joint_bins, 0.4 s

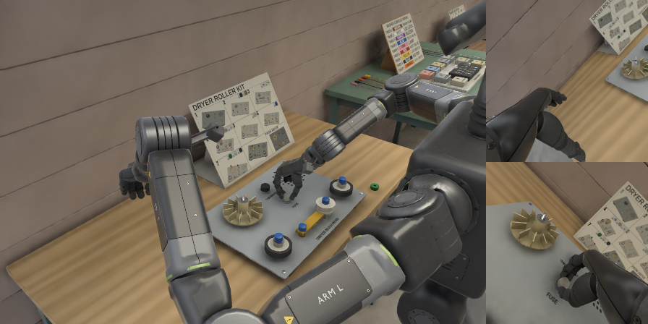R joints 81 40 -105 114 36 -63 82, 455 -101 51, 1 1 -100, 98 19 1, 16, tips 15 30 124, 24 60 126, 6 62 125, -10 43 56, -22 42 51. L joints 58 73 -28 108 81 -86 14, 438 380 304, 0 0 -100, -97 25 0, 96, tips 15 12 123, 21 -106 124, 4 -106 125, -13 -107 122, -28 -104 102. Torso joints 359. Base. Camera -80 734 774, 55 -65 -52, -76 -65 -1

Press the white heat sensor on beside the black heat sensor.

124 127 127 126 124 130 129 1 129 133 126 127 125 127 128 127 127 128 128 128 128 128 128 128 128 128 128 128 128 128 255 128 128 128 128 128 128 128 128 128 128 128 128 128 128 128 128 128 128 128
